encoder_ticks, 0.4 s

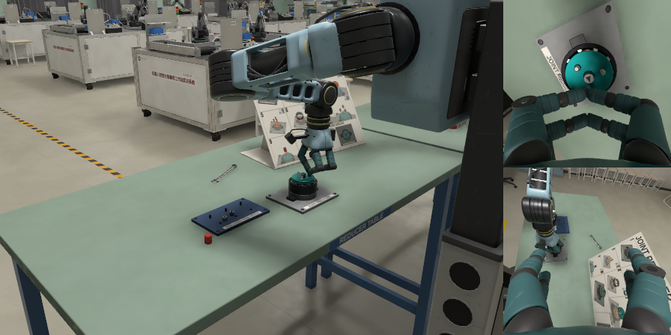R joints 1 65 17 125 -69 74 -141, 418 -217 345, 30 76 -57, 95 -22 21, 112, tips 19 -66 131, 19 66 131, -19 66 131, -19 -66 131. L joints 74 17 -105 107 70 -77 -109, 335 -6 60, 0 1 -100, 92 -39 0, 0, tips 19 8 109, 19 -9 109, -19 -4 107, -19 5 107. Torso joints 772. Base. Camera -345 885 525, 67 -64 -37, -70 -72 -1
2057,2791,2245,3473,1267,2885,443,112,19,-66,131,19,66,131,-19,66,131,-19,-66,131,2895,2238,857,3261,2842,1173,813,0,19,8,109,19,-9,109,-19,-4,107,-19,5,107,772,0,0,2048

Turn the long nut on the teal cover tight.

2059,2792,2243,3473,1267,2885,444,112,19,-66,131,19,66,131,-19,66,131,-19,-66,131,2905,2242,843,3273,2843,1187,694,0,19,-7,95,19,14,85,-19,14,87,-19,-14,88,772,0,0,2048
